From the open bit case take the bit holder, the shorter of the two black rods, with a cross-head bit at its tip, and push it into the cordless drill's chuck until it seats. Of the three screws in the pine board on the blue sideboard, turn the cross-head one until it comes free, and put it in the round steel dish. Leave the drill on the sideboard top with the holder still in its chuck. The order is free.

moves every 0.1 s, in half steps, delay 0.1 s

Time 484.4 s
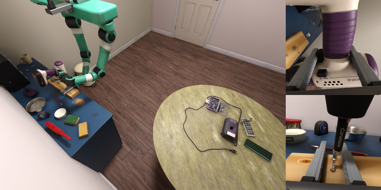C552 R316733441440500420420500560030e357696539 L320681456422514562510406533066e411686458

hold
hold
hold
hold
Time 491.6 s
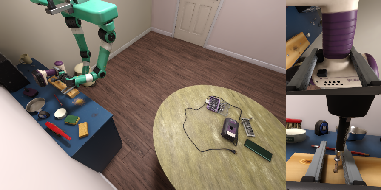C552 R316733441440500420420500560030e357696539 L321681456423514562510406533066e411686458

hold
L502532509
L499532508498500497500
L497532510
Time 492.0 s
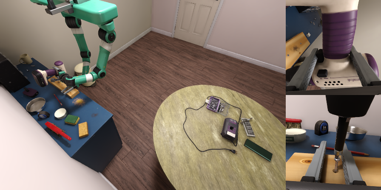C552 R316733441440500420420500560030e357696539 L321681456423514562510406533066e411686458

L497530510
L497530510498500497500
L497532510
hold
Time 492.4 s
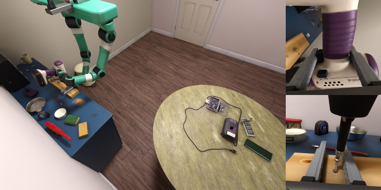C552 R316733441440500420420500560030e357696539 L319681457423513562510406532065e410686458

hold
hold
L504530505496500498500
hold
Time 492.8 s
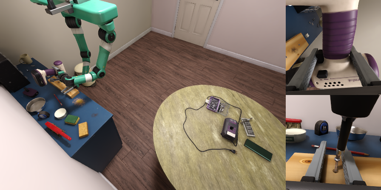C552 R316733441440500420420500560030e357696539 L319681457423513562510406532066e410686458

hold
hold
hold
hold
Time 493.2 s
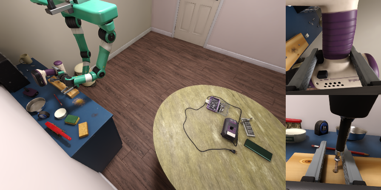C552 R316733441440500420420500560030e357696539 L319681458423512563511406531066e410686458

hold
L507532505
hold
hold
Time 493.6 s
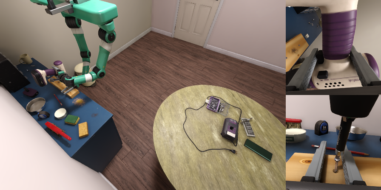C552 R316733441440500420420500560030e357696539 L319681458423512562511406532065e410686458

hold
hold
hold
hold
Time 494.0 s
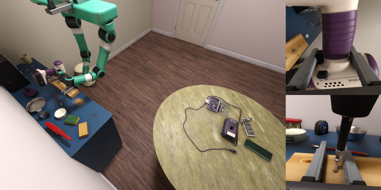C552 R316733442440500420420500560030e357696539 L319681458423512562511406532065e410686458

hold
hold
hold
hold
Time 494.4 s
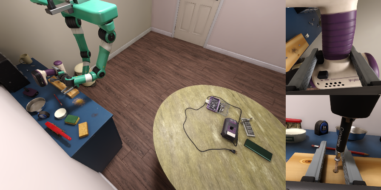C552 R316733442440500420420500560030e357696539 L319681457423512562511406532065e410686458

hold
hold
hold
hold
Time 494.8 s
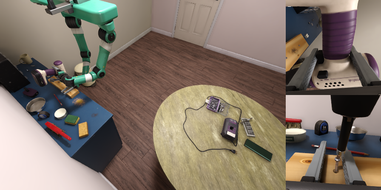C552 R316733442440500420420500560030e357696539 L319681458423512562511406532066e410686458

hold
hold
hold
hold
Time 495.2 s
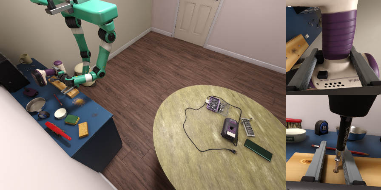C552 R316733442440500420420500560030e357696539 L319681457423512562511406532066e410686458

hold
hold
hold
hold
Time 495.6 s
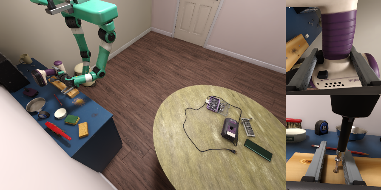C552 R316733442440500420420500560030e357696539 L319681457423512562511406532066e410686458

hold
hold
hold
hold
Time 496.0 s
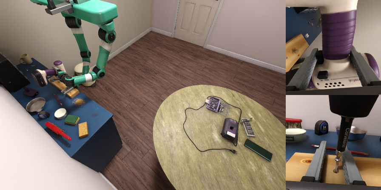C552 R316733442440500420420500560030e357696539 L318680457423511562512406532066e410686458

hold
hold
hold
hold
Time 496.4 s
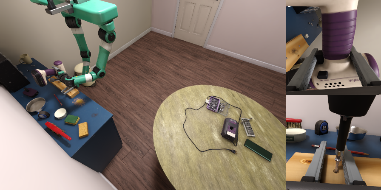C552 R316733442440501420420500560030e357696540 L319681458423512562512406532066e410686458

hold
hold
hold
hold
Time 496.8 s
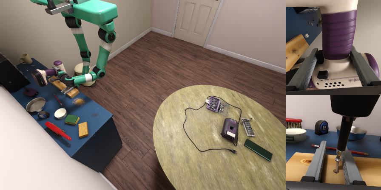C552 R316733442440501420420500560030e357696540 L319681457422512562511406532065e410686458

hold
L505534506495500494490
L505532506496500495490
L505530503496500495490
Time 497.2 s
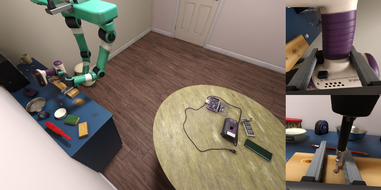C552 R316733442440501420420500560030e357696540 L319681458423512562511406532066e410686458

hold
hold
hold
hold
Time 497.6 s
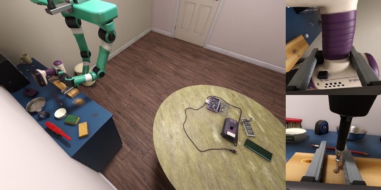C552 R316733442440501420420500560030e357696540 L319681457423512562511406532065e410686458

hold
L505532506
hold
hold
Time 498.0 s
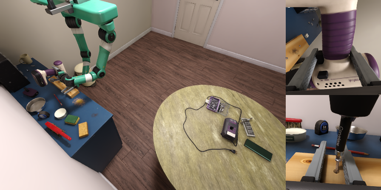C552 R316733442440501420420500560030e357696540 L319680457423512562511406532065e410686458

hold
R500500497
hold
hold
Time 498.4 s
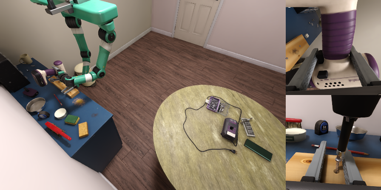C552 R316733442440501420420500560030e357696540 L319681458423512562511406532065e410686458

hold
hold
hold
hold
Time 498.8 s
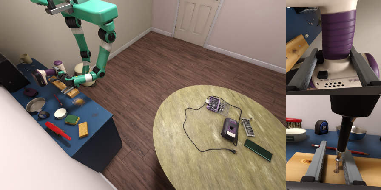C552 R316733442440501420420500560030e357696540 L318681458423512562511406531065e410686458

hold
hold
hold
hold
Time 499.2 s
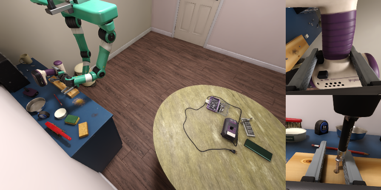C552 R316733442440501420420500560030e357696540 L319681458423512562511406532065e410686458

hold
hold
hold
hold
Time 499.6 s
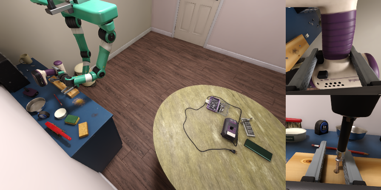C552 R316733442440501420420500560030e357696540 L319681457423512562511406532065e410686458

hold
hold
hold
hold
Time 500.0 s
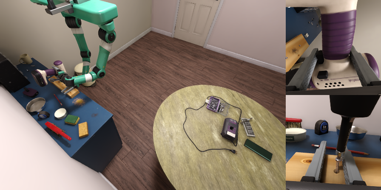C552 R316733442440501420420500560030e357696540 L318681458423512562511406532065e410686458

hold
hold
hold
hold
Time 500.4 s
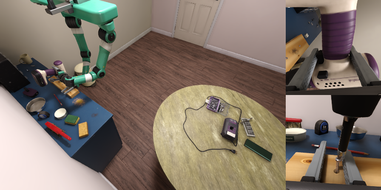C552 R316733442440501420420500560030e357696540 L319680458423512562511406532065e410686458

hold
hold
hold
hold
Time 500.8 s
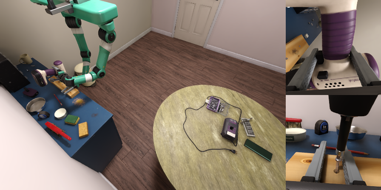C552 R316733442440501420420500560030e357696540 L318681458423512562511406531065e410686458

hold
L505532503
hold
hold
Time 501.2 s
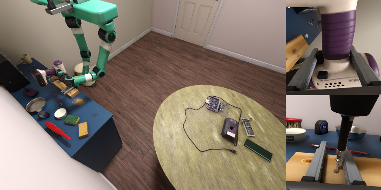C552 R316733442440501420420500560030e357696540 L319681458423512562511406531065e410686458

hold
hold
hold
hold
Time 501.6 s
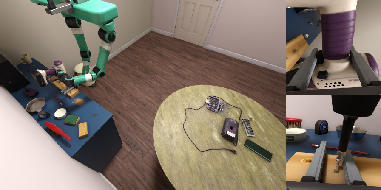C552 R316733442440501420420500560030e357696540 L319681458423512562511406532065e410686458

hold
hold
hold
hold
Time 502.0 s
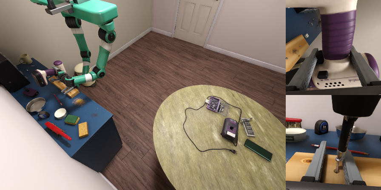C552 R316733442440501420420500560030e357696540 L319680458423512562511406532066e410686458

hold
hold
hold
hold
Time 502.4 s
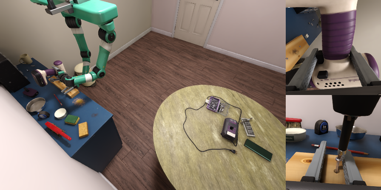C552 R316733442440501420420500560030e357696540 L319681458423512562511406532065e410686458

hold
hold
R498498497498502501490
R496498498498502501482 L505532506
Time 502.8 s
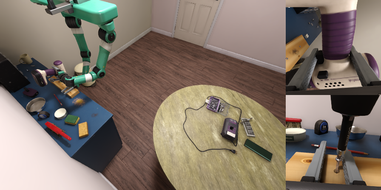C552 R316733442440501420420500560030e357696540 L319681458423512562511406532065e410686458

R494500499
R493500501498500501488 L506530508
R493500501
R494500499498500501496 L507532505
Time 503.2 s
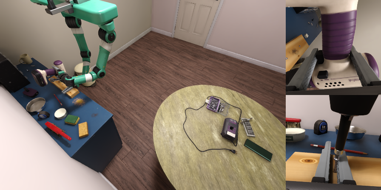C552 R316733442440501420420500560009e357696540 L319680458423512562511406532065e410686458

hold
R499498496498502501500
L505532506
hold
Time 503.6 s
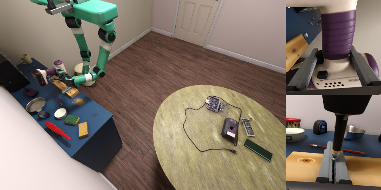C552 R315734443440500420420500560003e357696540 L319680458423512562511406532065e410686458

hold
hold
hold
hold
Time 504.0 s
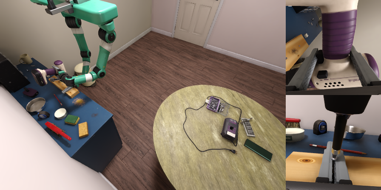C552 R315733443440500420420500560003e357696540 L319681458423512563511406532065e410686458

hold
hold
hold
hold
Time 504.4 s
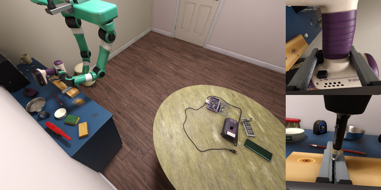C552 R315733443440500420420500560003e357696540 L319680458423512562511406532065e410686459

hold
hold
hold
hold
